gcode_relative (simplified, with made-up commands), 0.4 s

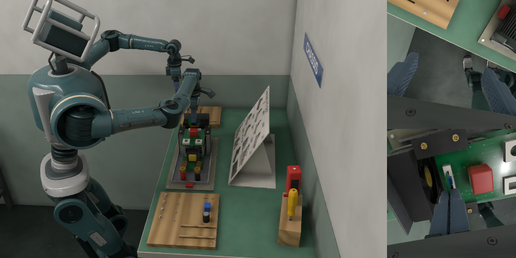R 526 66 162, -1 0 -100, -44 -90 1, 1. L 524 298 215, 0 0 -100, -24 -97 0, 84. Base. Camera 44 -1335 995, 28 81 -51, 94 -35 -4

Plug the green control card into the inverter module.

T1 G91 G1 X0.7 Y0.3 Z-6.9 A-0.1 B-0.5 C0.0 S0.0
